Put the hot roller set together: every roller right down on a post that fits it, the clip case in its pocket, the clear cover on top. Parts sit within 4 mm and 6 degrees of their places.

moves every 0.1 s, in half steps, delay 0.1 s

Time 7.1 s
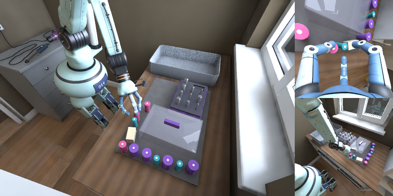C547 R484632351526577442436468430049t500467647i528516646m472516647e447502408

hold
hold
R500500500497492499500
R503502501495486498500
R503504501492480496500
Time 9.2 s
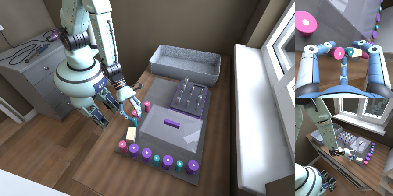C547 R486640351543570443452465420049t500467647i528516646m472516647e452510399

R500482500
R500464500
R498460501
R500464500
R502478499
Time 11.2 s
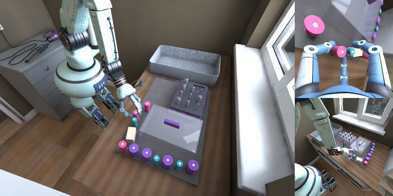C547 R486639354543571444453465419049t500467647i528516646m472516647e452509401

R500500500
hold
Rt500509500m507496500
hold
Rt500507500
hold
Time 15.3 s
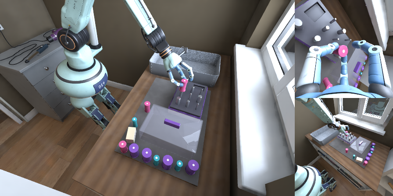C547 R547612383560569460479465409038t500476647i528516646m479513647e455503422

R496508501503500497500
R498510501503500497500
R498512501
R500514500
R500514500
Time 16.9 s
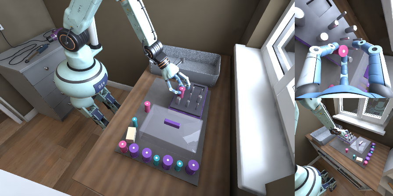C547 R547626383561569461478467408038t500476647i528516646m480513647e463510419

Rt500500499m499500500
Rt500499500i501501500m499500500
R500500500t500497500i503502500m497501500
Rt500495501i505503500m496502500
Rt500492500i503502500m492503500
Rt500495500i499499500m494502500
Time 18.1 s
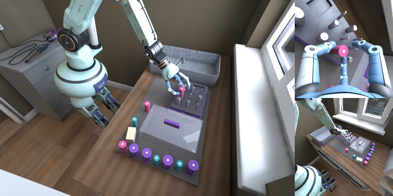C547 R547626383561569461478467408049t500467647i528516646m472516647e463510419

R499474496
R498452488
R493440462499500503500
R489442432498498507500
R486470412500498513500
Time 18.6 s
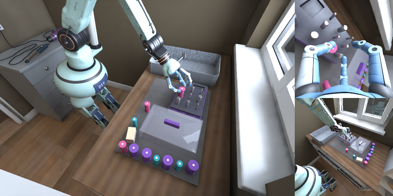C547 R545616377560569461479466408049t500467647i528516646m472516647e457505419

R483496398503496514500
R483510391505494513500
R481512392504494511500
R480512395503494509500
R480514393505490507500
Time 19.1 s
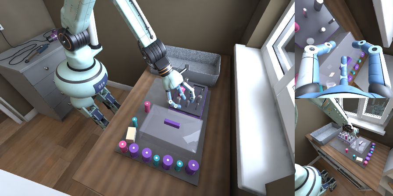C547 R540616346553578466489467406049t500467647i528516646m472516647e455509405

R481514392503488503500
R482512394503486501500
R480514395501484497500
R481514397502484493500
R482514394499482490500
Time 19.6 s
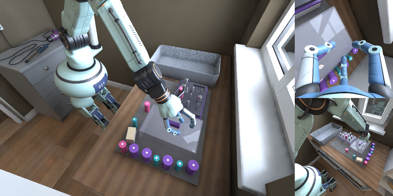C547 R535620317557579476502470405049t500467647i528516646m472516647e454520387

R481516392495480487500
R482528400495480485500
R484540419495482485500
R490546446494490489500
R497542478
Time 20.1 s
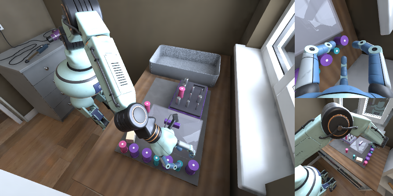C547 R530628294569571483514465407049t500467647i528516646m472516647e452538369

R499526496
R501510502500500500500
hold
hold
R502516499
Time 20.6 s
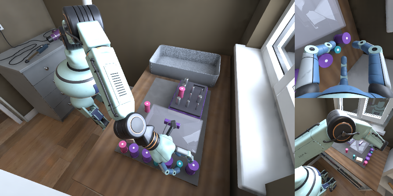C547 R530631293569571483514465407049t500467647i528516646m472516647e452540368

R502532499
R502538499
R500530500
R500516500
hold
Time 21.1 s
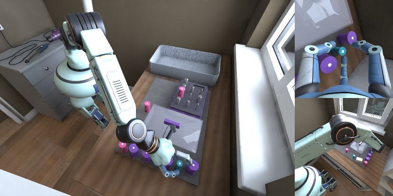C547 R531639293569571483514465407049t500467647i528516646m472516647e453545366

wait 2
Rt500512500m508495500
hold
Rt500512500m508495500
Rm507496499
hold
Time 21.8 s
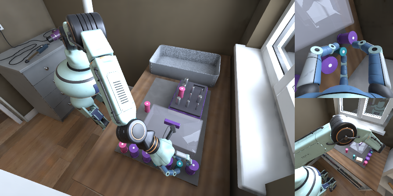C547 R531639293569571483514465407035t500480647i528516646m479512647e453545366

Rm505497499
Rt500502499m507496499
Rt500503498m508494498
Rt500504497m509493497
Rt500505496m508492496
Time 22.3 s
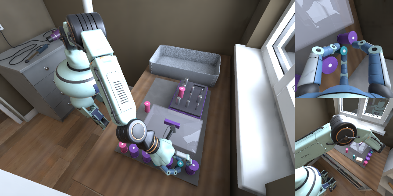C547 R531639293569571483514465407032t500479647i528516646m484511647e453545366

Rt500507496m506492496
hold
R500496500
R500478500
R500456500
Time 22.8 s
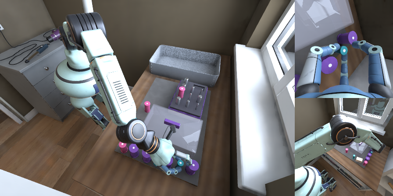C547 R531638293569571483514465407031t500479646i528516646m485510647e453544366

R502430506
R505414513
R516414533
R527424552500498500500
R533448569500494500500
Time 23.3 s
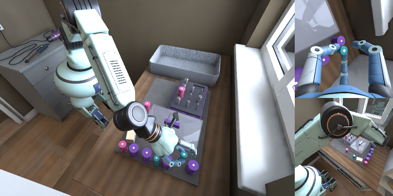C547 R533618298569570483514464408031t500479646i528516646m485510647e451529375

R539468582500492500500
R543482587502492499500
R544488589502494499500
R541490587500494500500
R542490589500492500500
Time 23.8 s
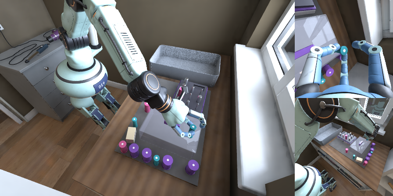C547 R544611321570570487519465408031t500479646i528516646m485510647e455520387

R542490591502492499500
R542490589502494499500
R541492587500494500500
R541492587499494498500
R540494584501494497500
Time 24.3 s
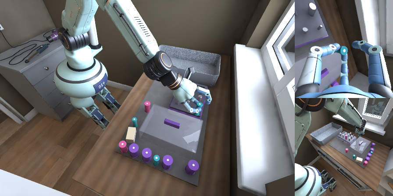C547 R556608346571570491524464410031t500480646i528516646m485510647e458514399

R535500577502494499500
R524514551
R511526526500498500500
R505522509
hold
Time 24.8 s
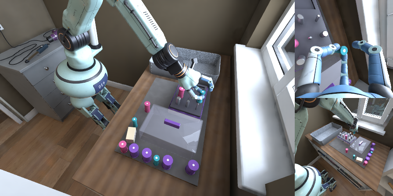C547 R563612360572569494527465410031t500480646i528516646m485510647e461515403

hold
hold
R499502498503500501500
R499506496506500500500
R498508494508500499500
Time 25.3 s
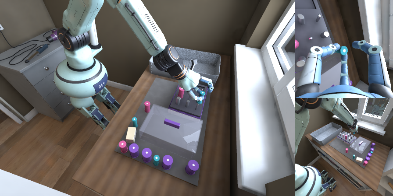C547 R563612360572570496527467410031t500480646i528516646m485510647e462516402

R498508494507500502500
R499510496
R499514498
R500516500
R500516500
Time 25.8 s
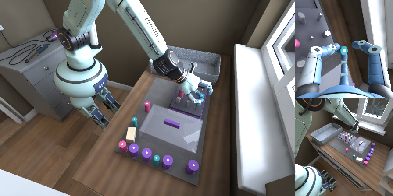C547 R563616359571570498527470409031t500480646i528516646m485510647e463518400

R500524500
R500532500
R500536500
R500538500
R500530500
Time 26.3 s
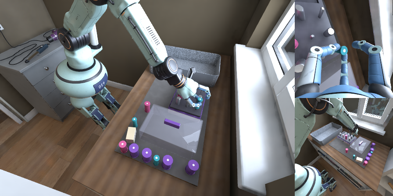C547 R563624359571570498527470409031t500480646i528516646m485510647e466522398

R500520500
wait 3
R500502500t500501501m498499500
Rm499500500
Rt500499500i501501500m499500500
Rt500497499i503502500m498501500
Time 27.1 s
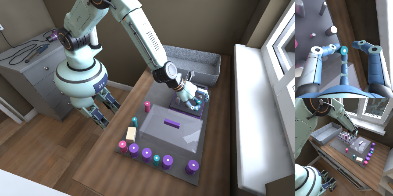C547 R563627360571570498527470409032t500479647i528516646m484511647e467523398

Rt500495499i505503500m496502500
Rt500484500i511506500m481509499
Ri507504500m484508499
Rt500490500i502501500m488506499
Rt500497500i496498500m495502500
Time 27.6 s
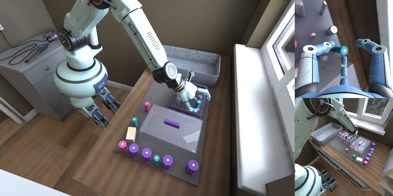C547 R563627360571570498527470409061t500463646i537521646m469519646e467523397

hold
Ri497498500
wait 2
R500498500
R500494500
R500474500
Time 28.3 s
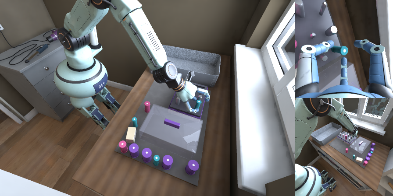C547 R563627360571570498527470409059t500463646i533519646m467519647e467523398

R499452496
R486438477499502498500
R470440456499504498500
R455466433499506498500
R444496418497508499500
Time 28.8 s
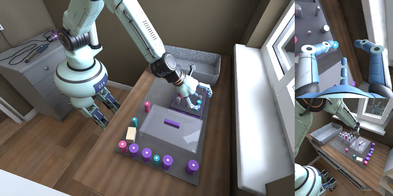C547 R558613353572569496525469408059t500463646i533519646m467519647e459516397

R442514412497508497500
R442514412497508497500
R440514413497508497500
R441514415497508497500
R442516412497508497500
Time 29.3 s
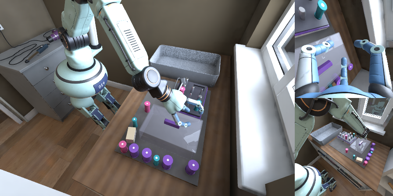C547 R542616329573567489517466408059t500463646i533519646m467519647e453519386

R442514412497508497500
R439514411497508499500
R442514412497508497500
R447528421497508497500
R453542432497506499500
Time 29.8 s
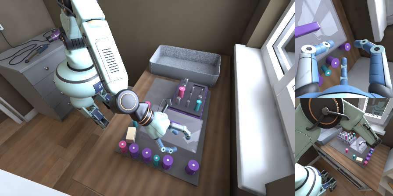C547 R525621304574565482510463408059t500463646i533519646m467519647e447527374

R473544459497504499500
R489542481
R497526497
hold
hold
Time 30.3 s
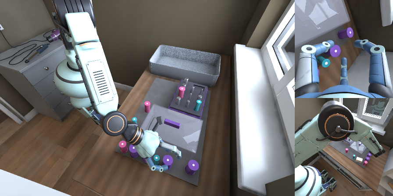C547 R520630297574564480507462408059t500463646i533519646m467519647e447533369

hold
R500518500
R499536498
R499538498
R502530499
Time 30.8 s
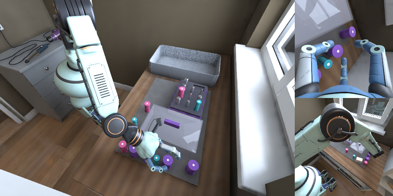C547 R520635297574564479507462408059t500463646i533519646m467519647e448536367

R501518502
hold
hold
hold
Rt500509500m508495500
hold
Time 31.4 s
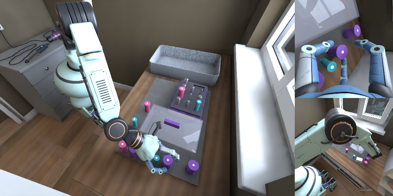C547 R520638297574564479507462408059t500463646i533519646m467519647e448538367

hold
hold
Rt500503500m504497499
Rt500504500m506496499
Rm507494498
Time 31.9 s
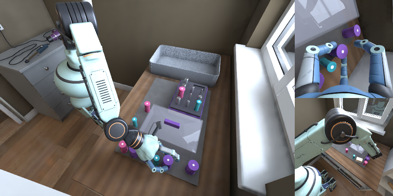C547 R520638297574564479507462408049t500471647i533519646m474516647e448538367

Rt500505500m508493498
Rm508492497
Rt500506498
hold
hold
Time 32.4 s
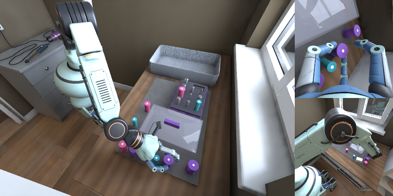C547 R520638297574564479507462408047t500471648i533519646m476515647e448538367

R499474498
R500446500
R505420507
R512406517
R524410538500506506500
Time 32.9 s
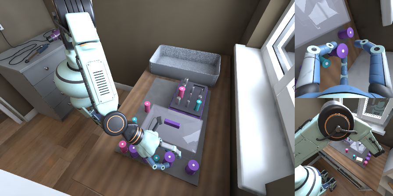C547 R521625298574564479507462408047t500471647i533519646m476515647e446528373

R538426559501514510500
R550448576503516509500
R558466586503514509500
R558478588503512508500
R559480592502512506500
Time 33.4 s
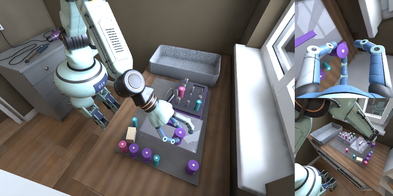C547 R533609316566570472499464407047t500471647i533519646m476515647e450513391

R558482594501512504500
R558482592498510501500
R558482592497510499500
R557486590499510496500
R557484590498510494500
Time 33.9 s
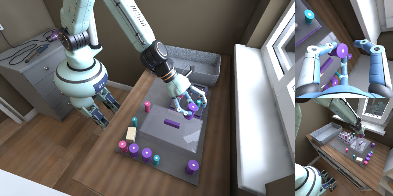C547 R549604341562570465489463408047t500471647i533519646m476515647e455508406

R558484592497510492500
R558484592497510491500
R558490592496508489500
R552514581497506491500
R543540563498506494500
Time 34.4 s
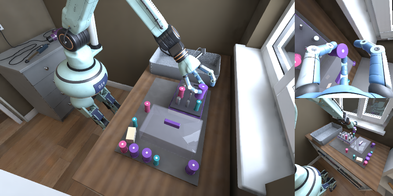C547 R564602366564564457478462410047t500471647i533519646m476515647e461509417

R528548539
R510542516
R501522504
R498508501
hold
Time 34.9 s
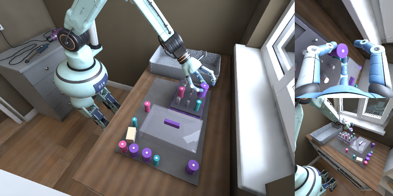C547 R569611373564563456475462411047t500471647i533519646m476515647e467514418

hold
R500502500501500497500
R498502501503500497500
R498504501503500497500
R498504501503500497500
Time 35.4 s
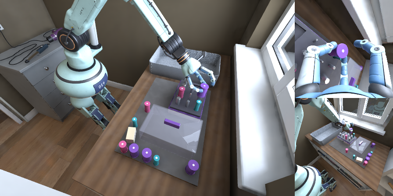C547 R569612373565562456475464410047t500471647i533519646m476515647e467514418

R498508501501500497500
R498510501501500497500
R500512500
R500514500
R500514500
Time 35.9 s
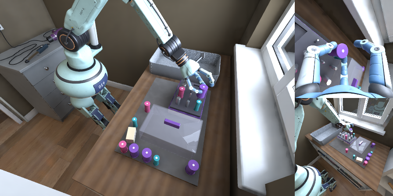C547 R569614373566562457474465410047t500471647i533519646m476515647e468515417

R500516500
R500524500
R500532500
R500536500
R500534500
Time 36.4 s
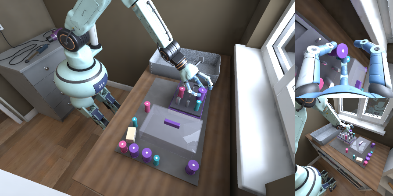C547 R568620373566562457474465410047t500471647i533519646m476515647e470518416

R498526501
R498516501
R500508500
hold
hold
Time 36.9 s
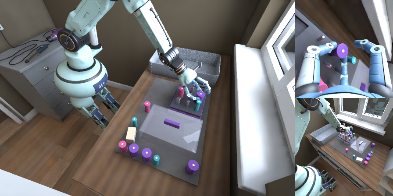C547 R568626373566562457474465410048t500471647i533519646m476516647e473521416

Rt500500499m499499500
Rt500500499
Rt500499500i501501500m499500500
Rt500497500i503502500m498501500
R500500500t500495501i505503500m496502500
Rt500491500i503502500m491504499
Rt500494500i499499500m493502499
Rt500497499i496497500
hold
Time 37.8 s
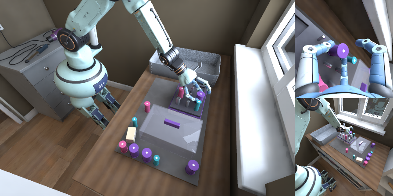C547 R568626373566562457474465410061t500462647i536521646m469519646e473521416

Rt500501500
Rm500499500
Ri499500500
R500496500
R495476498
R485458495
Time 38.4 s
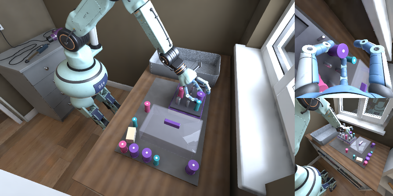C547 R568625373566562457474465410058t500463647i532519647m468518646e472520416

R461454486501506502500
R435466478501512504500
R416486472501514504500
R407502469501516504500
R403508466501518504500
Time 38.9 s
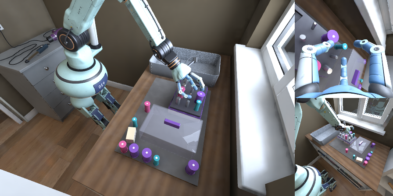C547 R552617368561563453467466412058t500463647i532519647m468518646e461510416

R401508467502518506500
R401508467502518506500
R401508465502518506500
R401508465502518506500
R401508467502516506500
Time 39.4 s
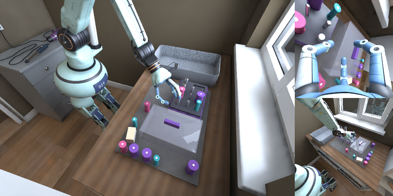C547 R525619358550566445455466418058t500463647i532519647m468518646e452503414

R403508466501516504500
R401508467501518504500
R401508467502518506500
R404512468502518506500
R415524470502516506500
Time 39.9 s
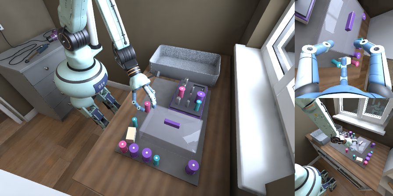C547 R498621349539569439444466425058t500463647i532519647m468518646e444500411

R428538474501514504500
R456544484
R481540494
R494524500
hold
